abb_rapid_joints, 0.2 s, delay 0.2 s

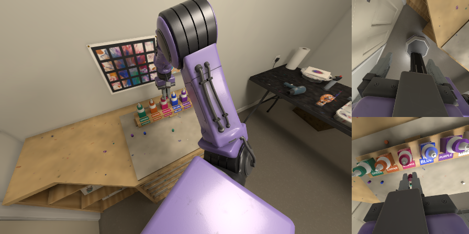R joints 149 2 -32 96 35 -67 7, 475 -454 1049, 0 0 -100, -46 -89 0, 12. L joints 156 53 62 114 -1 -125 101, 359 201 1229, 0 0 -100, 0 -100 0, 94. Torso joints 765. Base. Head -52 48. Camera 98 -62 1479, 41 -52 -75, -79 -62 0
T_ROB_R: MoveAbsJ [148.9,2.3,-32.5,96.1,35.5,-67.2,6.7], vmax, fine, tool0;
T_ROB_R: g_MoveTo 12.0;
T_ROB_L: MoveAbsJ [156.0,52.5,62.5,114.4,-1.0,-125.4,100.6], vmax, fine, tool0;
T_ROB_L: g_MoveTo 94.0;
Set_torso [765.1];
Set_base [0.0,0.0,0.0];
Set_head [-52.0,48.5];

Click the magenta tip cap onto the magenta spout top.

T_ROB_R: MoveAbsJ [144.5,5.1,-31.0,85.2,36.2,-73.5,8.4], vmax, fine, tool0;
T_ROB_R: g_MoveTo 0.0;
T_ROB_L: MoveAbsJ [156.0,52.7,62.5,114.6,-1.0,-125.4,100.6], vmax, fine, tool0;
Set_torso [766.0];
